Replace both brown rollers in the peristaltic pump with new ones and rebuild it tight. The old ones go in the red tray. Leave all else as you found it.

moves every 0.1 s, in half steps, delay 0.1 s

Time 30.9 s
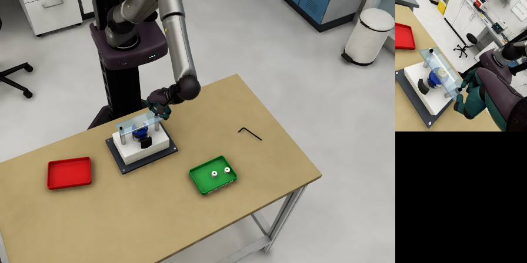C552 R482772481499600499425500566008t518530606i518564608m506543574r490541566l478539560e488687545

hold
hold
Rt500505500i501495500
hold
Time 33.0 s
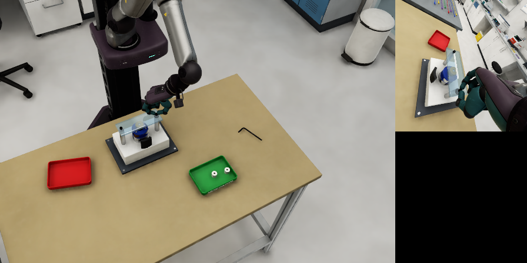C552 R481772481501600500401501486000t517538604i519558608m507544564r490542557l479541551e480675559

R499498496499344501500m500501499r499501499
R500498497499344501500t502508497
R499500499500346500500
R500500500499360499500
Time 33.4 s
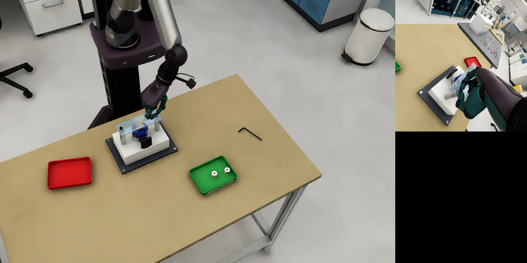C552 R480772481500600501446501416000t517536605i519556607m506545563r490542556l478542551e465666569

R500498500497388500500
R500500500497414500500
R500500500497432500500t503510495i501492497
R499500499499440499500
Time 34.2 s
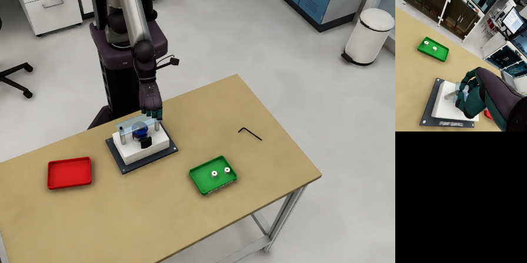C552 R480772480499600501531501405000t517536606i520556608m506545563r489542556l478542551e445663568

R499502499500446500500e449506472
R499502499500444497500
R500502500501432499500
R501502499501416499500
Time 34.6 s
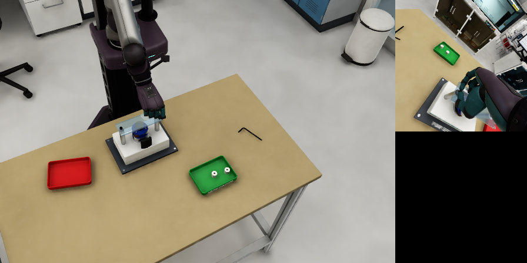C552 R480772480498600500559501419000t518536606i520556608m506545563r489542556l478542551e437664564

R501500499501400499500
R501500499501380496500t502510494i500494497e413544408
R503500500501364496500
R503500500501354496500
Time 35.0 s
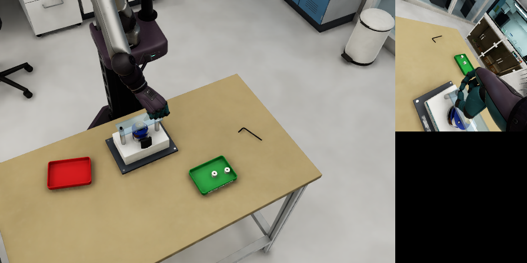C552 R481772480498600500595502469000t518536606i519555608m506545563r489542556l478542551e424670551

R501500501503348497500
R500500503504348499500
R499500504503346500500
R499500504503346500500
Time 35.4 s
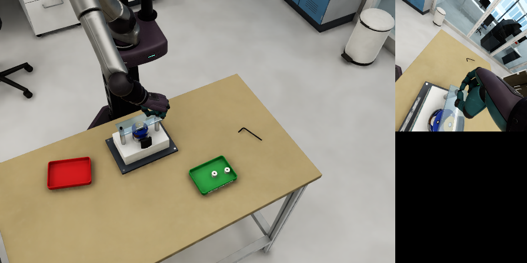C552 R481772480500600498581501559000t519537606i519556608m506545563r489542556l478542551e418682532

R497500506501346501500t501511493i501494498
R497500506503348503500
R496502507503352503500t501509495i501495498
R497502506503390503500t500503498i500498499
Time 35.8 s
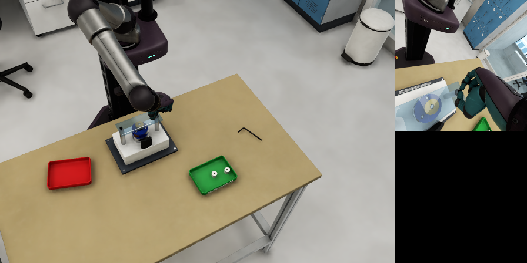C552 R481771481501600498520501598000t519537606i519556608m506545563r489542556l478542551e427693519

R496502504503436503500t500499500i500501500
Rt500496500i499503500
Rt500494502i499505500
Rt500495501i499507500m500499505r500499504l500500502
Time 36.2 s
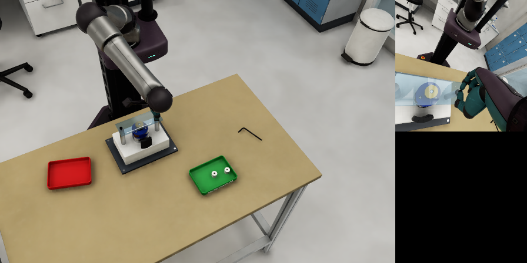C552 R481772481501600500492500600004t519533606i518559608m506545563r489542556l478542551e430695516

Rt499497500i499504500m500499506l501498505
Ri500502500m500500506r501497504l500499503
R500498503500504500500m500500506r500499505l501498505
R499498501500542500500m500499505r500500505
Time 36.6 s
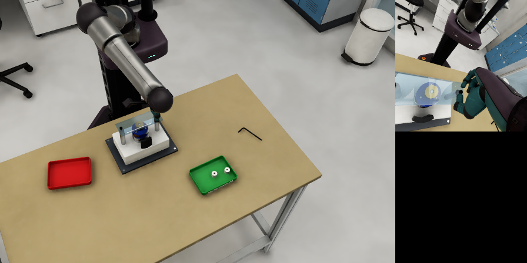C552 R481772481500600500493500600008t518531606i518563608m507544570r490540562l478540556e431695516

R500498500500588500500
R497498497500626500500m500500502r500500502l500500502
R497498497500644500500
R496498499500652500500
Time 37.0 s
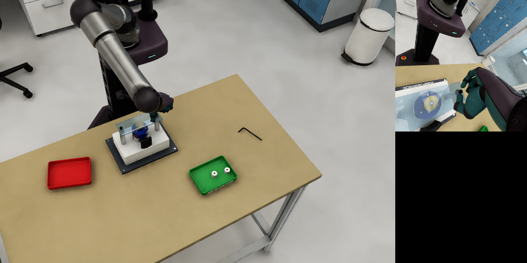C552 R481772480500600499547501588008t518531606i518564608m507544574r490540566l479539559e423691522

R496498499501654499500
R496498499500654497500
R496498499500654497500
R494498500499654499500
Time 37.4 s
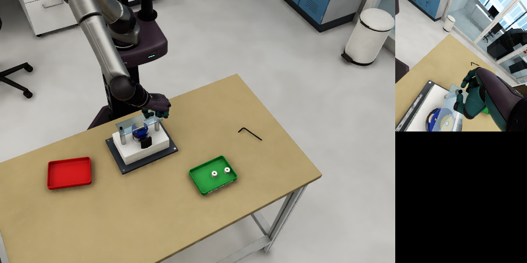C552 R481772480499600500597501523008t518530606i518564608m507544574r490540566l479539560e418678538

R493500501499654499500
R493500501499642499500
R492500503499630499500
R492500503499614499500
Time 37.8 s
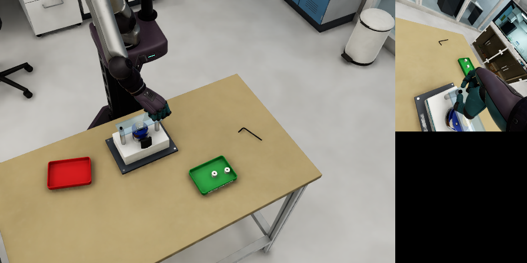C552 R480772480499600501584501446008t518530606i518564608m507544574r490540566l479539560e427667556

R494498503497594500500
R497496503497576500500
R497494503497564500500
R497496503497558500500e558492538
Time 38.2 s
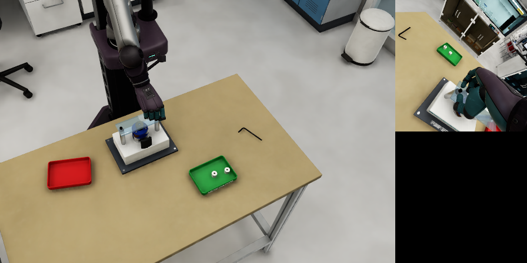C552 R480772480500600501550501413008t518530606i518564608m507544574r490540566l479539560e439663565

R499496501499556499500
R500496503499556499500e550498527
R500496503500556500500
R499496501500558500500
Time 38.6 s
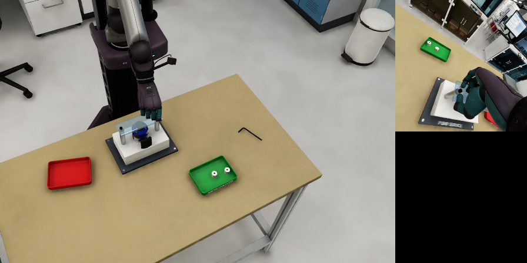C552 R480772481500600501521501402008t518530606i518564608m507544574r490540566l479539560e448663570

R497496500499558501500
R497496500497558500500
R499498501497570500500
R499498501500596500500
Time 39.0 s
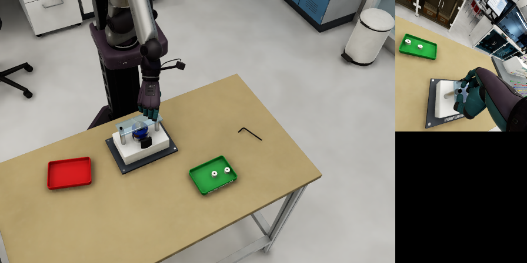C552 R480772481500600501488501401008t518530606i518564608m507544574r490540566l479539560e455663572

R499498501500624500500
R500498503499642501500
R500498506499650501500
R501500507499652501500
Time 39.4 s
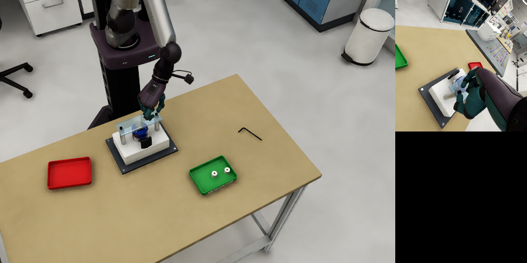C552 R479772481501600500426500433008t518530606i518564608m507544574r490540566l479539560e469668567

R504500507501654501500
R504502507503654500500
R506502506503654497500
R504502504503652497500
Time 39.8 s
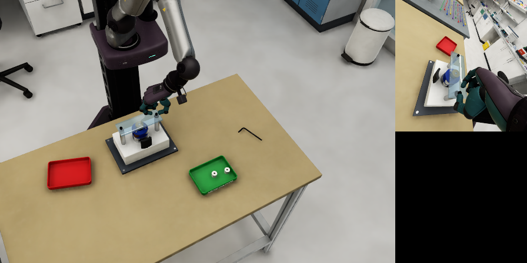C552 R480771481500600498401500512008t518530606i518564608m507544574r490540566l479539560e484678556

R506502503503634497500
R504502501504590499500
R501502501503548497500
hold
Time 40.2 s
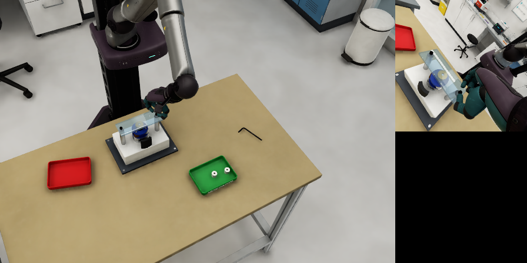C552 R481772481499600499424500565008t518530606i518564608m507544574r490540566l479539560e488686546

hold
hold
Rt499503501i500496500
Rt499505500i500495500
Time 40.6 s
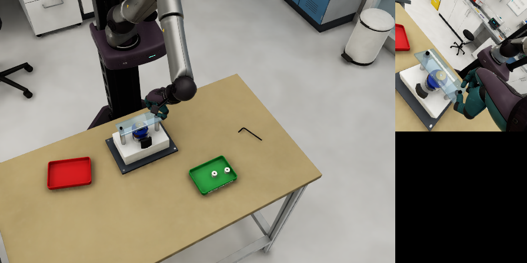C552 R481772481500600500426500567006t517532606i518561608m507544574r490540566l479539560e487686545

Rt500504500i501495500
Ri501495500
Rt500501500i500495500
Rt500497500i500495500
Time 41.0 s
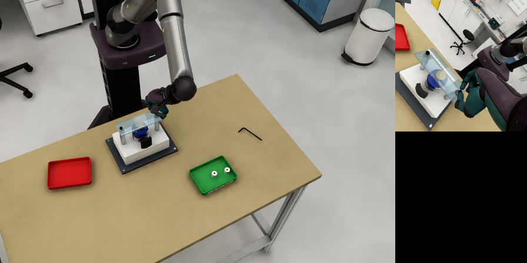C552 R481772481500600500426500567000t517535606i519556608m507544574r490540566l479539560e487686545

Rt500498500
Rt501502499i501497498m500500499r500500499l500500499
Rt501505498i501496497m500500497r500500497l500500497
Rt500506498i501495497m500500497l501500497
R497498500500496500500t500506498i501493496m500500497r500500497
R497500500500462500500m500500497r500500497l501501498
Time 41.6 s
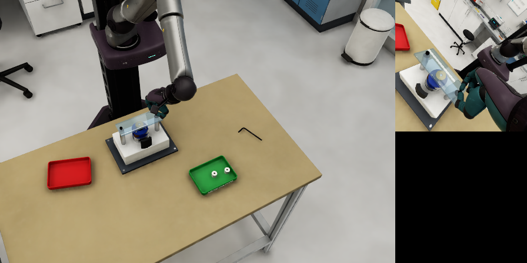C552 R481772481500600500426500567000t518535606i519555608m507544571r490540563l479539557e487686545

R496500501500416500500t501507497i502492495m500500497l500500498
R494500503500378500500i502491495m500500497r500500497l500500498
R493500501500358500500t501508496i502490494m500500497l500500498
R493500499500350500500
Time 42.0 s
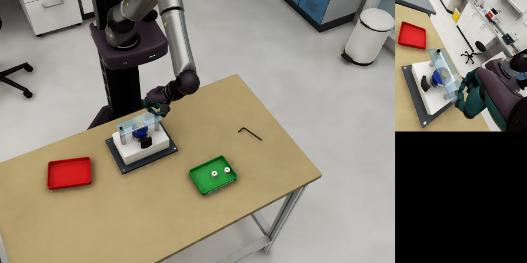C552 R480772482501600500404501529000t518536606i520555609m507544567r490540560l479540554e485679555

R493500499500346503500t501509496m500500497r500501498l500501498
R496500499499346501500
R496500499499346501500
R497500500500346500500m500501498r500501499l500501499
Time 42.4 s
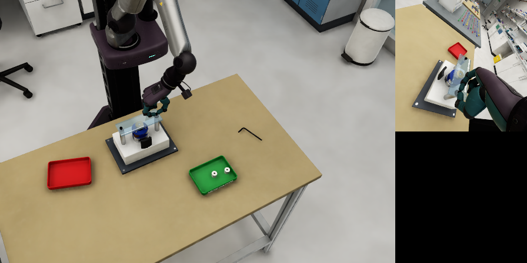C552 R480772481501600500415501447000t518535606i520554608m507544564r490541558l478541552e472669567

R497500500500348500500
R499500501499372501500
R497500503497402500500r499501499
R497500503497426500500
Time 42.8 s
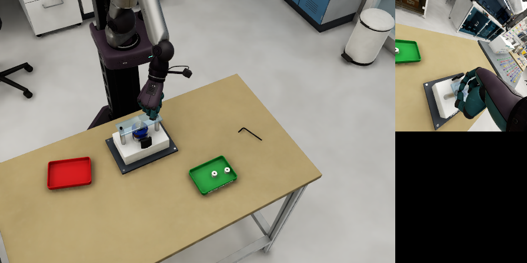C552 R480772480500600501478501402000t518536606i520554608m507545562r490542557l478541551e457664572

R497500503499438499500
R497500503499442499500
R496500501500444500500
R496500501499446501500
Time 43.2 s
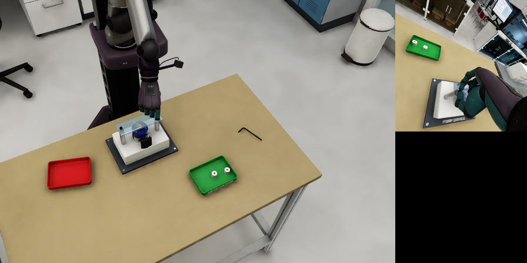C552 R480772480500600501515501401000t518536606i520555609m507545562r489542556l478542551e449663570

R496500501500446500500e452502478
R496500501500446500500
R497500503500446497500
R497500503500444497500e450508468
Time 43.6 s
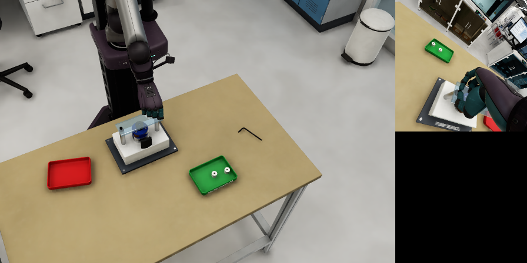C552 R480772480499600500544501410000t518536606i520555609m507545562r489542556l478542551e441663567

R497502503501430499500
R499500501501410499500
R499500501500392497500
R500500503501374496500
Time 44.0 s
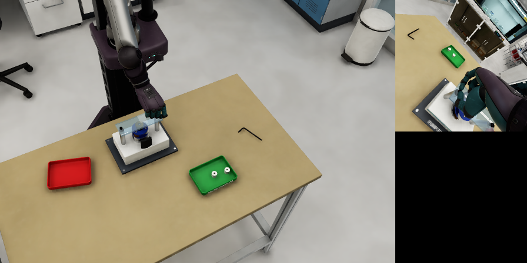C552 R480771480498600500581502441000t518537606i520555609m507545562r489542556l478542551e432666559

R500500503501360496500
R500500503503352497500
R499500504503348497500
R499500504503348497500
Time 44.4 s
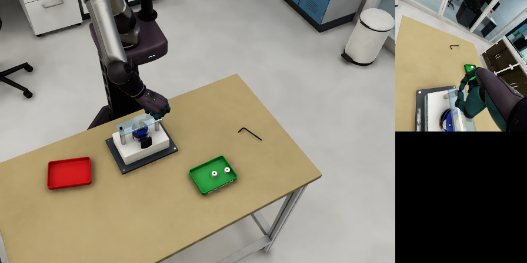C552 R481771480499600499600501506000t518536606i520555609m507545562r489542556l478542551e423675541

R497500506501348499500
R497500506503348500500
R497500506501348501500
R496500504503348503500
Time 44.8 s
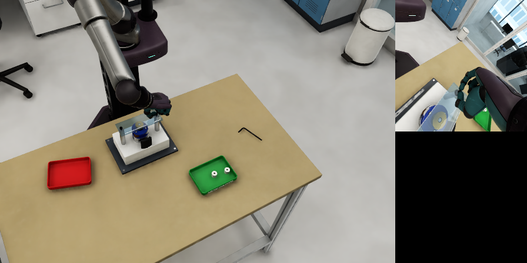C552 R482771480500600498562501579000t518536606i520555609m507545562r489542556l478542551e426687525

R496500504503362503500t501505497i500492495
R494500503503404503500t500501499i500498499
Rt500499500i500502500
R496500501503480500500t500496500i501504500
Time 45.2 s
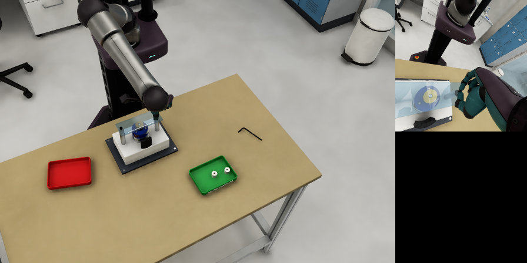C552 R481771481500600499495501600000t518536606i520555608m507545562r489542556l478542551e433693518

Rt500493500i500509500m500500501r500500501l500500501
Rt500495501i499508500m500499505r500500502
Ri498504500m500499506r500498506l501497503
Rm500500506r500499504l501499503
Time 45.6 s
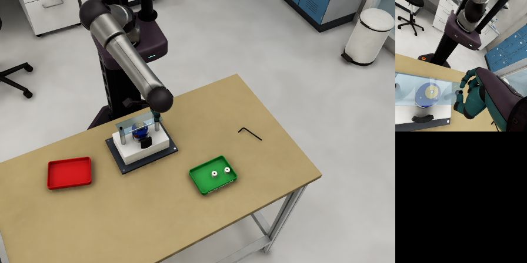C552 R481772481500600500492500600009t518530606i520564608m507544566r490542558l478541552e433693518

R499498501500514500500m500500506l500499502
R500498500499556501500m499500505r500500502l500500502
R499498499499602501500i499500499
R497498497500634500500m500500502r500500502l501500502
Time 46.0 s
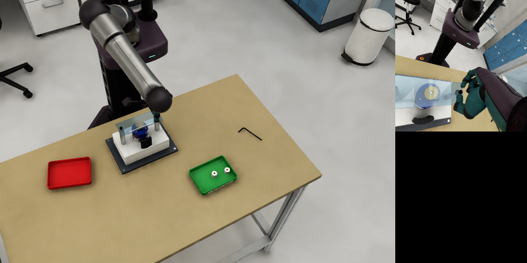C552 R481772481500600500507500600009t518530607i518564608m506544573r490541562l478540556e431692519

R499498499501648499500r500500502
R497498497500652497500r500500502l501500502
R497498497500654497500r500500502l500500502
R496498499500654497500
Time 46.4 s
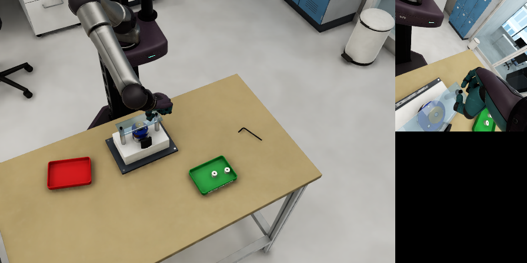C552 R481772480499600500576501565009t518530607i518564608m506544574r490541565l479539558e422682531

R494498500500654497500l500500501
R494498500499654499500
R492498500500652500500
R490498501499640499500
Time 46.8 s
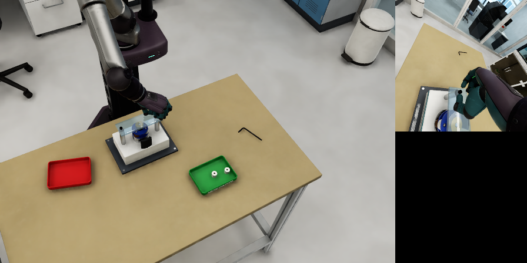C552 R481772480499600501599501485009t518530607i518564608m506544574r490541566l478539559e425670550

R492500503499628499500
R493500504497610500500
R496498504497588500500
R497496503497572500500
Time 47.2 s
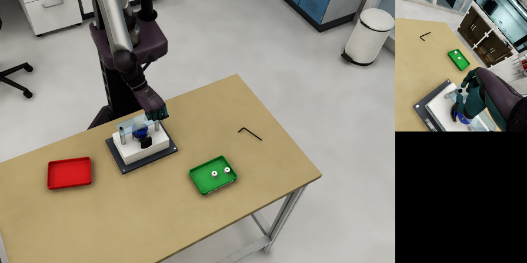C552 R480772480499600502567502425009t518530607i518564608m506544574r490541566l478539559e436664563

R499494501497560500500
R499496501497556500500
R499496501499554499500e550496530
R499498504499556499500
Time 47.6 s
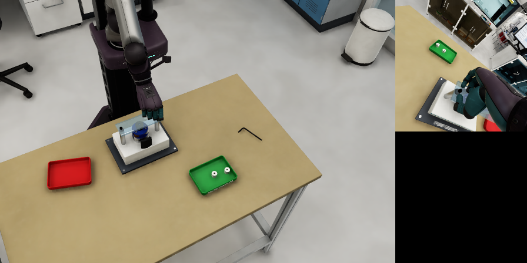C552 R480772480499600501537501407009t518530607i518564608m506544574r490541566l478539559e446663569

R499498501499556499500e547500521
R499496501500556500500
R497496500499558501500
R497496500499558501500
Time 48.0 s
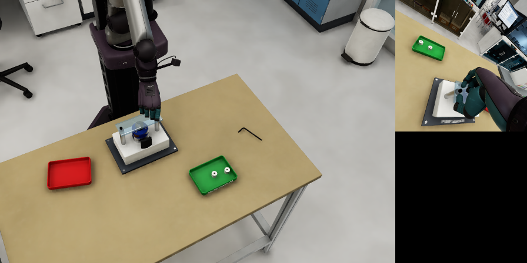C552 R480772481500600501504501400009t518530607i518564608m506544574r490541566l478539559e453663572

R499498501499574501500
R499498501500602500500
R500498503497628500500
R500498503499644501500
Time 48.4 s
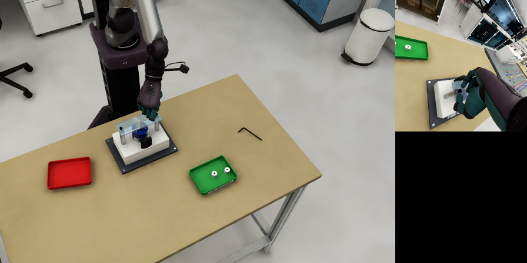C552 R479772481501600501455501411009t518530607i518564608m506544574r490541566l478539559e463665571

R501498504499650501500
R501500507500652500500
R506500508500654500500
R504502507503654500500
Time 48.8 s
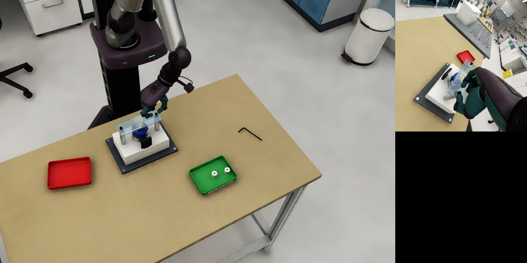C552 R479771481500600499407500464009t518530607i518564608m506544574r490541566l478539559e481674564

R506502506504654499500
R504504504503652497500
R504502501503626497500
R501502501503582497500
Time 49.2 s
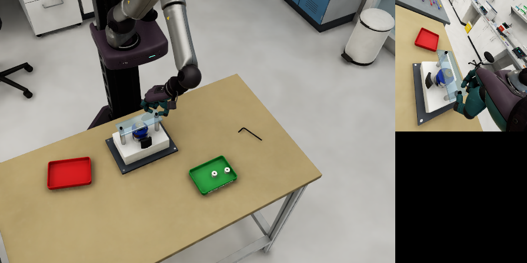C552 R480771481499600498411500546009t518530607i518564608m506544574r490541566l478539559e490685550

hold
hold
R499500501
hold
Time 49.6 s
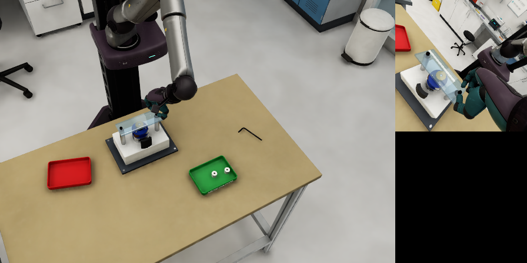C552 R481771481500600499426500567009t518530607i518564608m506544574r490541566l478539559e490688546

Rt500505499i501495500
hold
Ri501495500
Ri500495500
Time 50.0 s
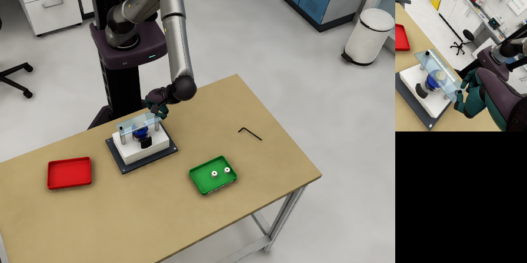C552 R481771481500600500426500567003t518534606i519560608m506544574r490541566l478539559e490688546

Rt499501500i500495500
Rt499502500i500495500
Rt500503500i501495500
Rt501500500i500499499
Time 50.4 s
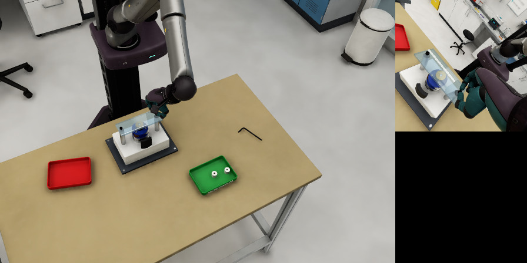C552 R481771481500600500426500567000t517535606i519555608m506544574r490541566l478539559e490688546

Rt501503498i501496497m500500498r500500498l501500499
Rt501507496i501492495m500500497r500500497l501500497
R497500500500492500500t501508495i502491494m500500497
R496500501500454500500t501509495i502490494m500500497r500500497l501500497
